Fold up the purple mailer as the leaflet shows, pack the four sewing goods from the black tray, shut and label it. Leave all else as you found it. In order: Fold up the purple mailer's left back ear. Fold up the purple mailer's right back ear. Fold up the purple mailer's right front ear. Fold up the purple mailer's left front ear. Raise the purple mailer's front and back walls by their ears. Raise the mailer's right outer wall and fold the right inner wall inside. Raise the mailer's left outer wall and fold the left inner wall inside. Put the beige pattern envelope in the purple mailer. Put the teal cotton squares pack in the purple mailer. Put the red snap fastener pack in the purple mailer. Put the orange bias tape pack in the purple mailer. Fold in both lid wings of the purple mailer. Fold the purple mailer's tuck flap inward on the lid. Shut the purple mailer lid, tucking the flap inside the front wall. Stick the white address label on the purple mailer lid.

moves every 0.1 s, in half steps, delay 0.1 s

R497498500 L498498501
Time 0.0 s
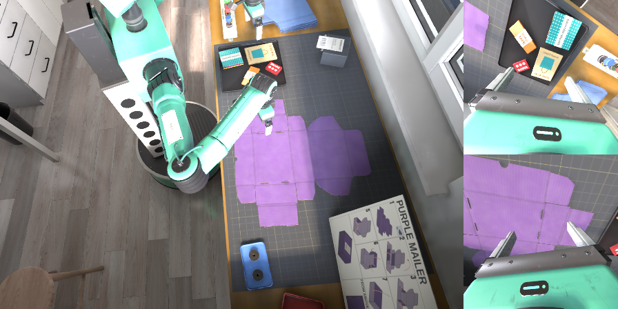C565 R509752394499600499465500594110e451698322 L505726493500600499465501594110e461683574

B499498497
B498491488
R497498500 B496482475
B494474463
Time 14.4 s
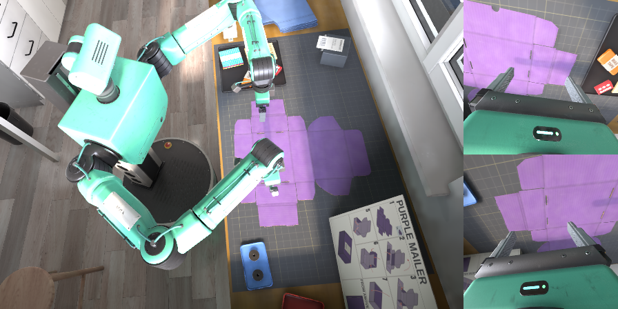C565 R515743332509599504491497600110e438697271 L509741405500600500498500600110e492697496

R481492494495508512500e505486512
R490494497497504506500
hold
hold
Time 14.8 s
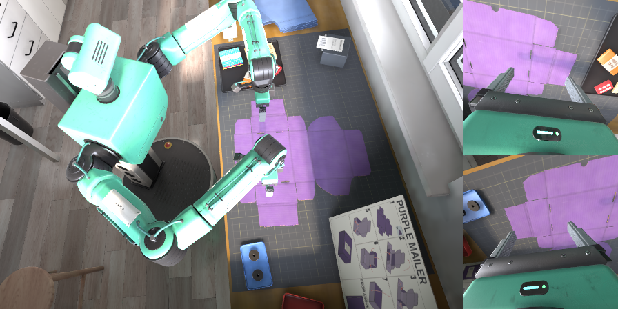C565 R511742331500600500497500600110e438695272 L509741405500600500498500600110e492697496

hold
hold
R496498500
R494496499
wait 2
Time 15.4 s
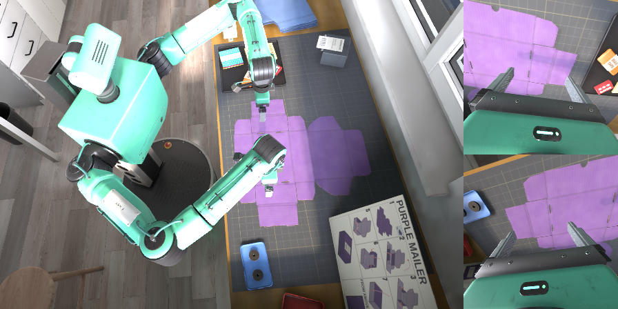C565 R511741331500600500497500600110e438694272 L509741405500600500498500600110e492697496

hold
R512508505500500500489 L512506501500500500495
R529520514500500500462 L528516504498500500484
R552538526 L553534508
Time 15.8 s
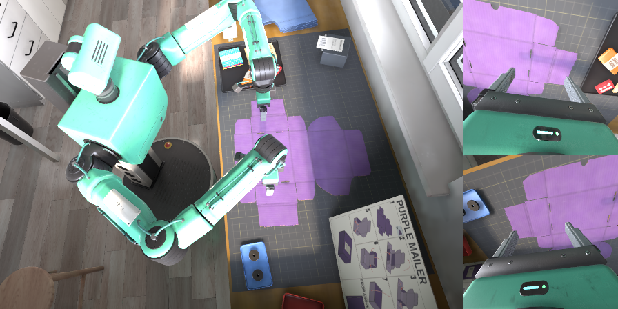C565 R512742332500600500497500600090e439695273 L511742405500600500498500600095e492697496

R571550534502502500463 L573546512496500498487
R586558539 L585554513496500498500
R590560541500500498462 L591556513496500498488e509526491
R588562541500500498500 L589558513496500498500
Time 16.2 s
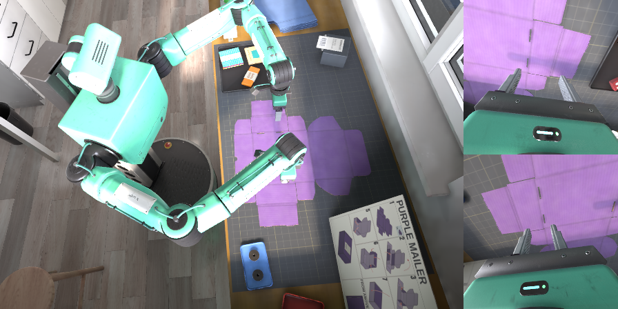C565 R529754339499600501498499600032e449701285 L527753408500600497498503600071e494703496

R583562537502500498479 L581558511496500498495
R567566531e534540594 L561562507496500498500
R546564520 L538560503
R523550508 L516546503
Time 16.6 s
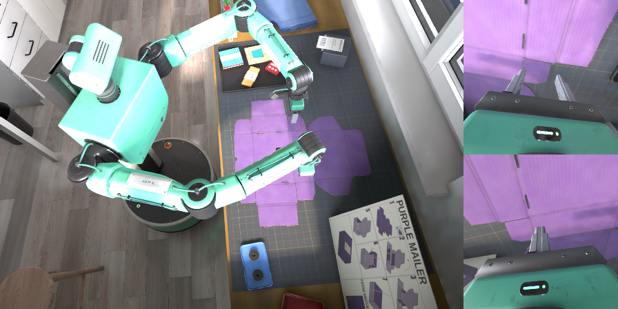C565 R543766346499600501498499600000e459710306 L542764410500600494498506600064e496709493

R506534501 L504528500
R498516498 L498512498
L496504498500500498500
hold
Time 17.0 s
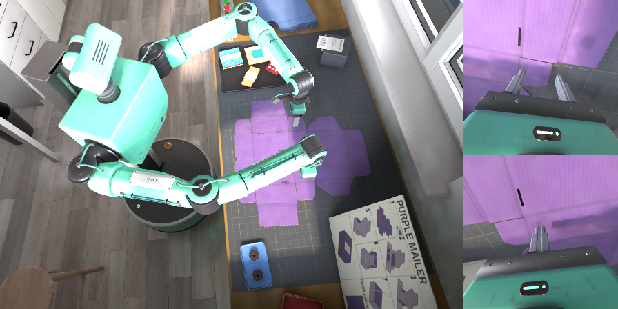C565 R547775347500600501498499600000e460714311 L545772410500600494498506600064e496713493

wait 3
L498496498
R496496498 L498494496
hold
hold
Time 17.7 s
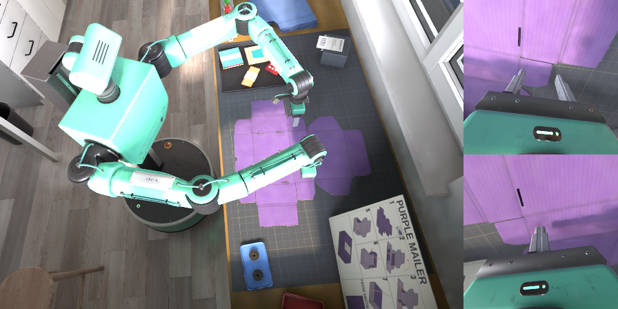C565 R547774347500600501498499600000e460714310 L545772410501600494498506600064e496713493

hold
R500512500 L502510498
R502524500 L504522498e505504490
R500526500 L504528498500500502500
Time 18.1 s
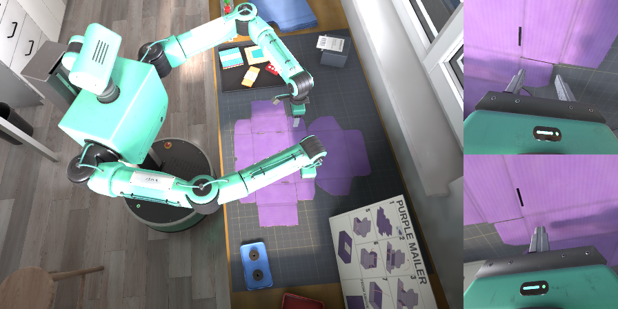C565 R547776347500600501498499600000e460715311 L545773410501600494498506600064e496713493

R498520498 L500522496
R496510498 L498512496
hold
hold
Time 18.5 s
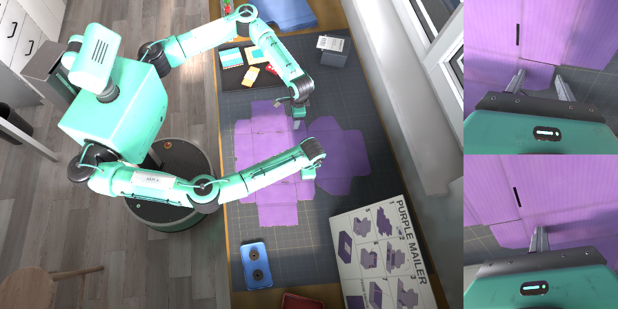C565 R547779348501600501498499600000e460717311 L546777410500600494498506600064e497714491

L497504486
R498508498 L498502478
L498498478
L497492484
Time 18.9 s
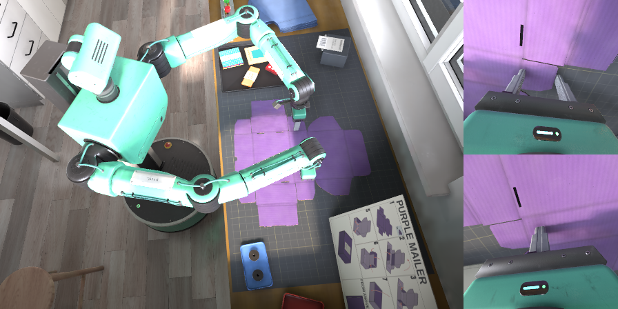C565 R547779348500600501498499600000e461717312 L546777407500600495498505600065e498714489

L497482488
R496508500500500500500 L497472488
L499464484496500498500
L498458480494500499500
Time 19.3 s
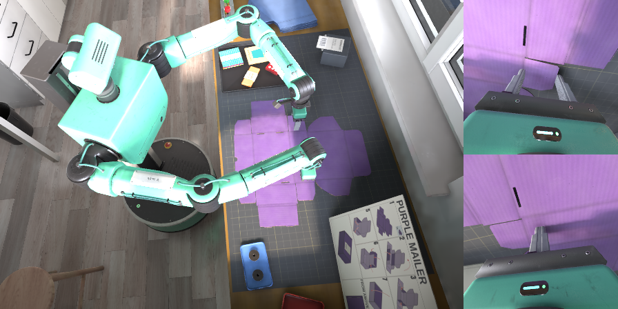C565 R547779347500600501498499600000e461717312 L546774407500600495498505600065e498713489

L498450470492500499500
L499448460488500501495
L498452446484502499500e508488477
L499464436480502500484e506492479
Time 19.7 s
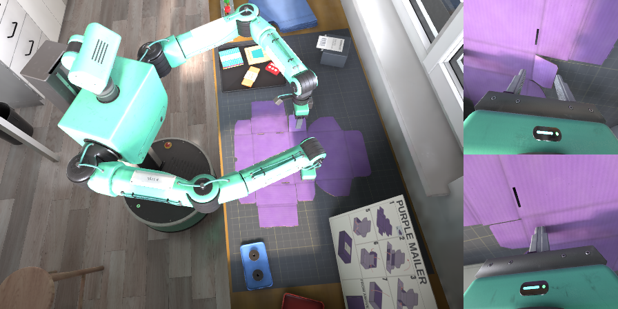C565 R547779347500600500498500600000e461717312 L546763401500599489497511599062e498710487

L498480432476500500500
R496504500502500502510 L499506434476500500481
R497486492502500502508 L499532442480500500500
R496470478502500500540 L498552450486500499485
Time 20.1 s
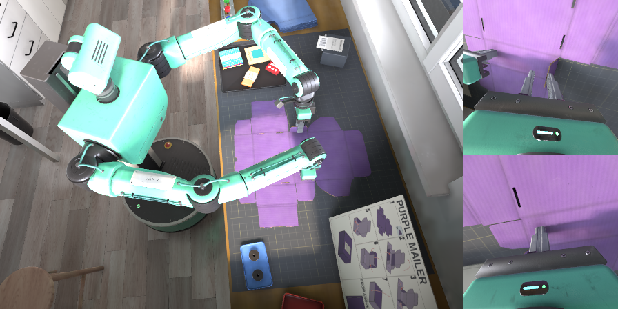C565 R547779347500600501498499600009e461717312 L546759388501597475498525597026e500710483

R499468442504500500535 L497562466492500501500
R496480410506500500540 L496552480496500500488
R496490406508500499523 L496544494
R498496426506500500500e490502471 L496538502e502514500
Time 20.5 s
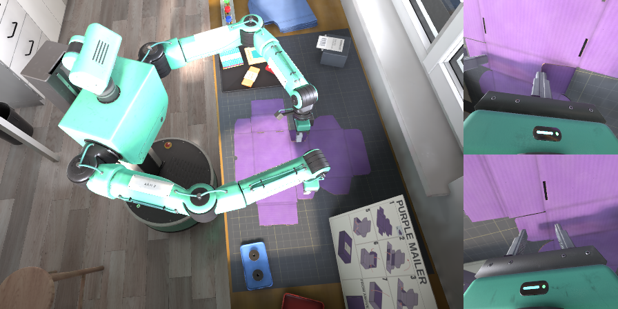C565 R548774333500600504498496600064e459715304 L546771382500595470498530595000e501717480

R499498460e495500492 L498520504
Re505502508
hold
R498500500
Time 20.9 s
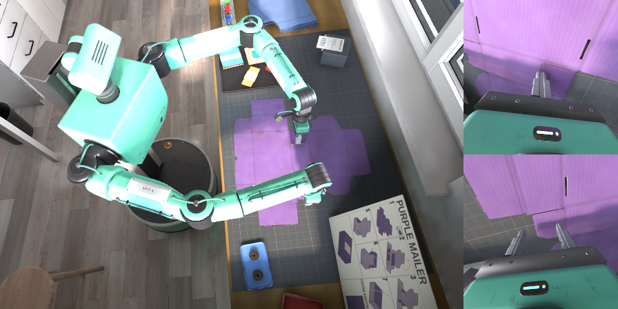C565 R548774326500600506498494600064e457715299 L546774382501595469498531595000e501718480

R496502502
R497512510
R497524516
R499528514500500502500
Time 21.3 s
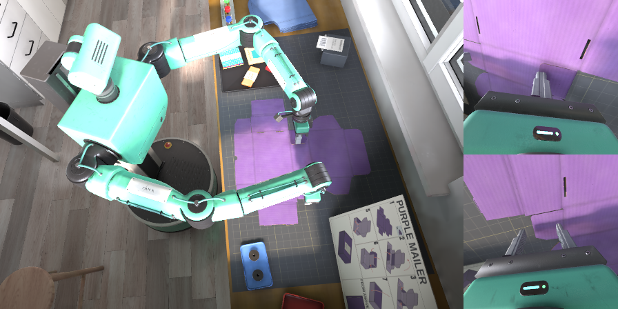C565 R548776327500600506498494600064e457716300 L546774382501595469498531595000e501718480

R499522510
R497512514
R496504520
R496500522502500500500
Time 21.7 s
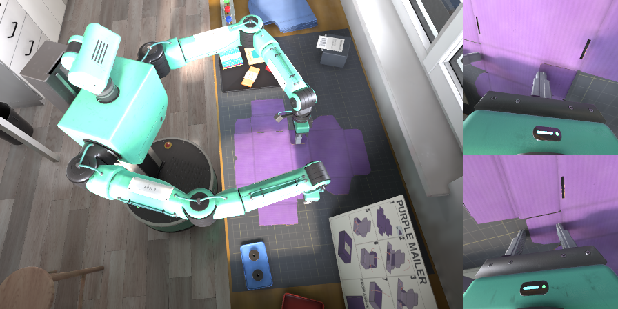C565 R548779329499600505498495600065e458718302 L546774382501595469498531595000e501718480

R497494516
R497484508
R497474508
R497466512504500500500
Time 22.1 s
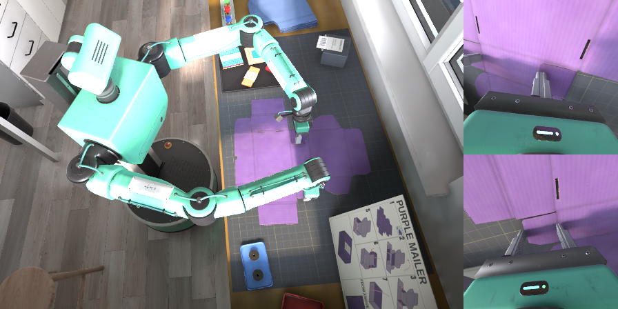C565 R548778332499600505499495600065e458718303 L546774383500595470498530595000e501718480

R497458516506500500500
R496452528508498499500e503474514
R497450538510498501495e504476522
R496452552516500501500
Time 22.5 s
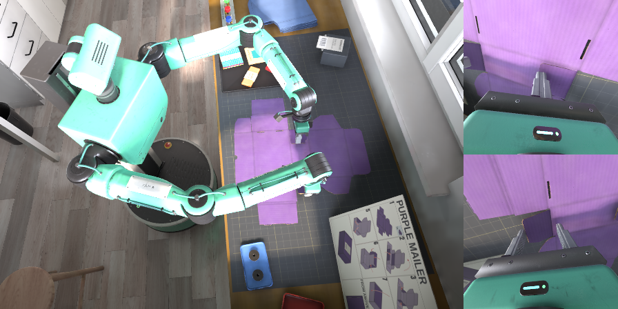C565 R547769335500600508498492600066e458713303 L546774383501595470498530595000e501718480

R495462565520500500484
R495482567524498500500
R496504569524498502482
R497534558520500502500
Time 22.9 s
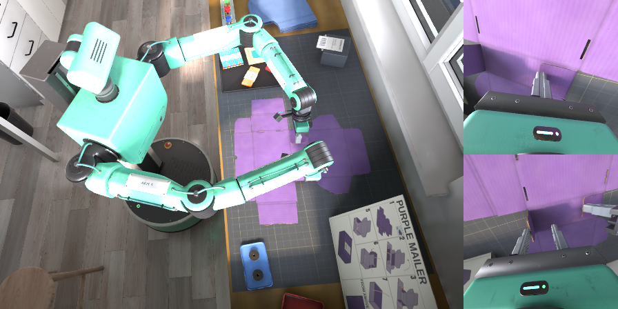C565 R547760347500598521498479598035e459711306 L546774383501595470498530595000e501717480

R496554548514500501484
R496562530508500499500
R497554516504500500488 L496504500
R498546504e501522510 L495490506
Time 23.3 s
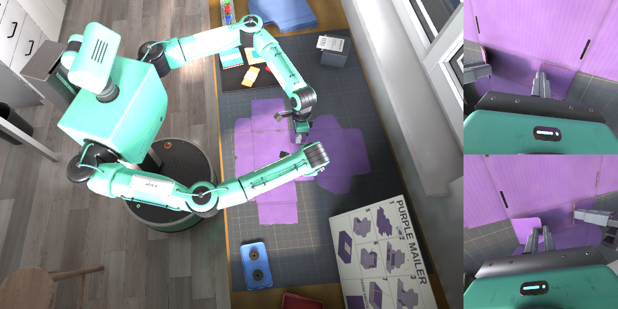C565 R547771357499596530498470595004e460718308 L546774383501595470498530595000e501717480

R499540492 L493474515502500500500
R498518494 L480448524504500500500
R494504495 L462434527508500499500
R493490489 L436448521512500499500
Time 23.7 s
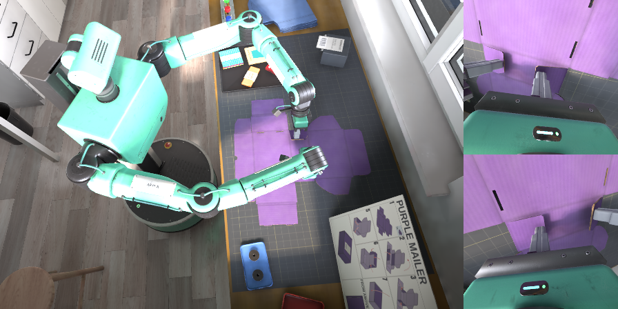C565 R547777356499595530498470595000e460721308 L543767387501596472498528596000e500715483

R489470483498500500500 L411468511514500501500
R476446474496500500500 L394488505516500501500
R453434468492500499500 L386504501518500501500e498482500
R425446466488500499500e467462416 L382520500518500500500e501484492
